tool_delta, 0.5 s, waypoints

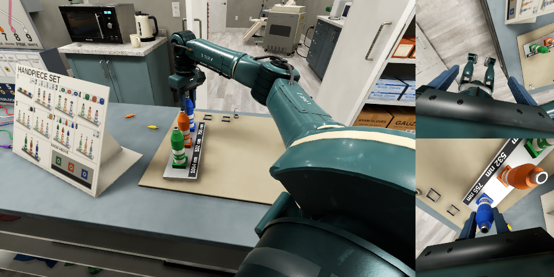R -70 334 610, 0 100 0, -65 0 -76, 35. L -241 55 129, 0 100 0, 68 0 73, 110. Base. Head -47 38. Camera 456, 0 62 79, 100 0 0

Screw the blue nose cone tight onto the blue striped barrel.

R500500500500500627490 L500500500 B500500500
